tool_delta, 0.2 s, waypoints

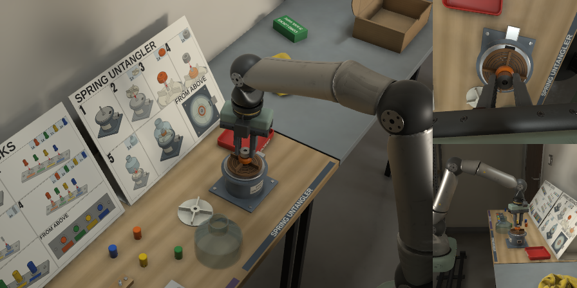R 67 1000 1066, 0 100 0, 95 0 -31, 23. Camera 1125, 0 68 74, 100 0 0

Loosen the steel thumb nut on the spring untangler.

R500500500500500447477
